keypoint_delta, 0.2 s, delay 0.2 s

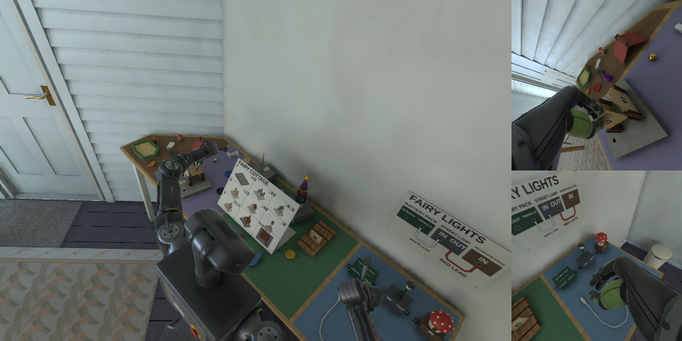R 447 980 447, 5 79 61, 92 20 -33, 6, tips 15 37 124, 24 57 126, 6 57 125, -10 40 66, -21 39 60. L -246 1137 1173, -24 96 -12, 55 4 -83, 0, tips 15 -38 124, 26 -51 126, 6 -53 125, -10 -43 56, -22 -42 51. Base. Camera 2102, 5 70 71, 100 -7 0

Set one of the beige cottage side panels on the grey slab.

R500500500496499502504501499t500500500i500500500m500499500r500500500l500500501 L498505500496499503495498502t504479492i495512495m500509495r500500500l500500500 B500500500
